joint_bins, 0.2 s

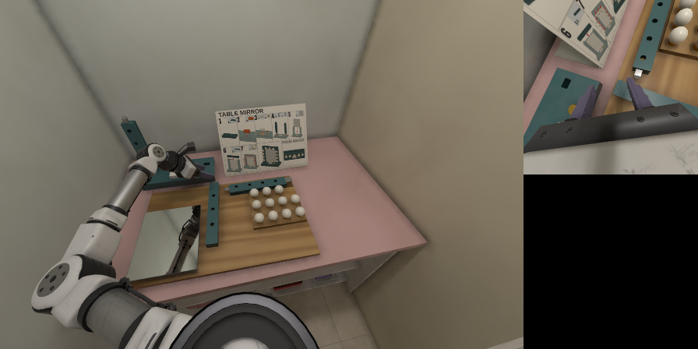R joints -63 76 83 81 73 65 50, 855 92 116, 32 -60 -73, -87 -49 1, 56. Torso joints 667. Base. Head -12 44. Camera 250 -17 662, 70 -14 -70, -20 -98 0

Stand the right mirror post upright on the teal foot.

138 125 130 130 125 136 144 129 128 128 128 128 128 128
